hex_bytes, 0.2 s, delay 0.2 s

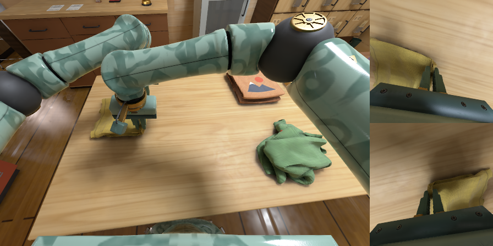R -144 367 247, -12 99 6, -99 -11 -10, 9. L -151 367 375, -8 99 -6, 99 9 11, 8. Base. Head 0 55. Camera 410, 0 82 57, 100 0 0

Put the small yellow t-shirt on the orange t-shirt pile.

7DB8536CC83F7F47A4F507EF7846BF7B28147B4F2E800800800800800
